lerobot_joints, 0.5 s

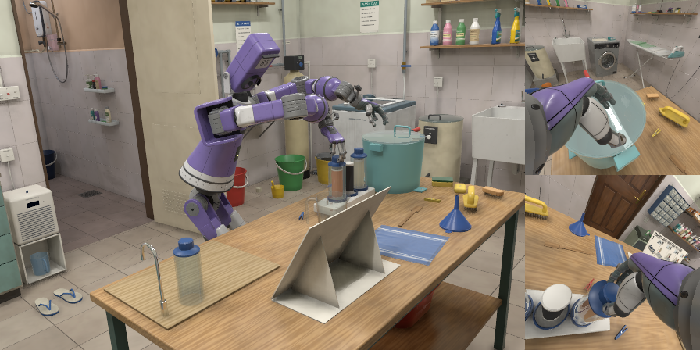R joints 125 10 -103 98 74 -104 135, 495 -11 228, 1 0 -100, 65 -76 0, 36, tips 13 19 124, 24 70 125, 5 70 125, -10 42 56. L joints 133 53 -107 96 57 -64 118, 655 263 329, 46 -35 -82, -60 -80 0, 63, tips 15 -8 124, 24 -86 125, 6 -86 125, -10 -40 66. Torso joints 456. Base. Camera 757 -1975 742, -28 92 -28, 96 28 -5
{"right_j1.pos": 125.0, "right_j2.pos": 10.4, "right_j3.pos": -103.4, "right_j4.pos": 98.2, "right_j5.pos": 74.0, "right_j6.pos": -103.8, "right_j7.pos": 134.8, "right_grip.pos": 38, "right_thumb_x.pos": 12.8, "right_thumb_y.pos": 18.8, "right_thumb_z.pos": 124.2, "right_index_x.pos": 24.1, "right_index_y.pos": 70.1, "right_index_z.pos": 125.3, "right_middle_x.pos": 5.3, "right_middle_y.pos": 70.5, "right_middle_z.pos": 125.1, "right_ring_x.pos": -10.0, "right_ring_y.pos": 42.3, "right_ring_z.pos": 56.0, "left_j1.pos": 133.1, "left_j2.pos": 52.6, "left_j3.pos": -107.4, "left_j4.pos": 96.0, "left_j5.pos": 57.1, "left_j6.pos": -63.8, "left_j7.pos": 118.0, "left_grip.pos": 66, "left_thumb_x.pos": 15.1, "left_thumb_y.pos": -7.5, "left_thumb_z.pos": 124.3, "left_index_x.pos": 23.7, "left_index_y.pos": -86.1, "left_index_z.pos": 125.3, "left_middle_x.pos": 6.4, "left_middle_y.pos": -85.9, "left_middle_z.pos": 124.9, "left_ring_x.pos": -9.9, "left_ring_y.pos": -39.9, "left_ring_z.pos": 66.2, "t1.pos": 456.2, "forward.pos": 0.0, "left.pos": 0.0, "turn_left.pos": 0.0}

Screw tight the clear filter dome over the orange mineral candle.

{"right_j1.pos": 126.4, "right_j2.pos": 5.7, "right_j3.pos": -105.7, "right_j4.pos": 90.6, "right_j5.pos": 82.1, "right_j6.pos": -106.7, "right_j7.pos": 144.0, "right_grip.pos": 41, "right_thumb_x.pos": 13.4, "right_thumb_y.pos": 16.3, "right_thumb_z.pos": 124.3, "right_index_x.pos": 24.0, "right_index_y.pos": 71.3, "right_index_z.pos": 125.4, "right_middle_x.pos": 5.3, "right_middle_y.pos": 71.8, "right_middle_z.pos": 125.4, "right_ring_x.pos": -9.9, "right_ring_y.pos": 41.5, "right_ring_z.pos": 56.5, "left_j1.pos": 133.0, "left_j2.pos": 52.7, "left_j3.pos": -107.4, "left_j4.pos": 96.0, "left_j5.pos": 57.1, "left_j6.pos": -63.7, "left_j7.pos": 118.0, "left_grip.pos": 66, "left_thumb_x.pos": 15.1, "left_thumb_y.pos": -7.3, "left_thumb_z.pos": 124.3, "left_index_x.pos": 23.7, "left_index_y.pos": -85.9, "left_index_z.pos": 125.3, "left_middle_x.pos": 6.4, "left_middle_y.pos": -85.4, "left_middle_z.pos": 124.9, "left_ring_x.pos": -9.9, "left_ring_y.pos": -40.0, "left_ring_z.pos": 65.9, "t1.pos": 456.7, "forward.pos": 0.1, "left.pos": 0.1, "turn_left.pos": 0.0}
